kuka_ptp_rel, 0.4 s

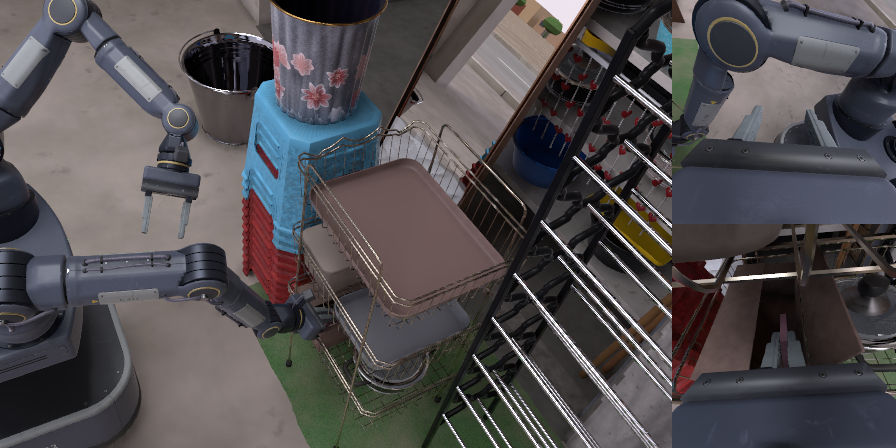R joints 15 88 -7 61 162 33 -5, 723 -249 313, 86 6 -50, 7 -100 0, 9. L joints -3 49 37 94 14 53 -78, 356 -142 685, -43 -70 -57, -90 37 22, 60. Torso joints 173. Camera 191 -1015 1684, 37 56 -74, 89 -45 10

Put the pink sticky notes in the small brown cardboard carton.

R: GRIP(19.8)
